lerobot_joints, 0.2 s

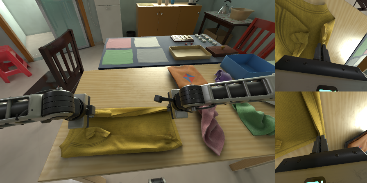R joints 84 53 -111 126 -137 68 -3, 414 -192 798, 44 -1 -90, 90 -1 44, 4. L joints 70 52 -90 132 44 -82 -8, 395 164 831, 44 -1 -90, 90 -1 44, 4. Torso joints 360. Base. Head -6 46. Camera 120 -8 1234, 69 -7 -72, -10 -99 0
{"right_j1.pos": 83.5, "right_j2.pos": 53.2, "right_j3.pos": -111.2, "right_j4.pos": 125.6, "right_j5.pos": -136.7, "right_j6.pos": 67.7, "right_j7.pos": -2.9, "right_grip.pos": 3, "left_j1.pos": 69.5, "left_j2.pos": 52.1, "left_j3.pos": -89.9, "left_j4.pos": 131.5, "left_j5.pos": 44.1, "left_j6.pos": -82.1, "left_j7.pos": -7.8, "left_grip.pos": 3, "t1.pos": 359.7, "forward.pos": 0.0, "left.pos": 0.0, "turn_left.pos": 0.0, "pan.pos": -5.8, "tilt.pos": 45.7}

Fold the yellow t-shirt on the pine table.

{"right_j1.pos": 81.9, "right_j2.pos": 53.5, "right_j3.pos": -111.8, "right_j4.pos": 127.6, "right_j5.pos": -142.2, "right_j6.pos": 68.7, "right_j7.pos": 0.2, "right_grip.pos": 0, "left_j1.pos": 66.9, "left_j2.pos": 53.1, "left_j3.pos": -91.8, "left_j4.pos": 134.5, "left_j5.pos": 37.3, "left_j6.pos": -81.9, "left_j7.pos": -4.7, "left_grip.pos": 5, "t1.pos": 359.7, "forward.pos": 0.1, "left.pos": 0.0, "turn_left.pos": 0.0, "pan.pos": -5.8, "tilt.pos": 45.7}
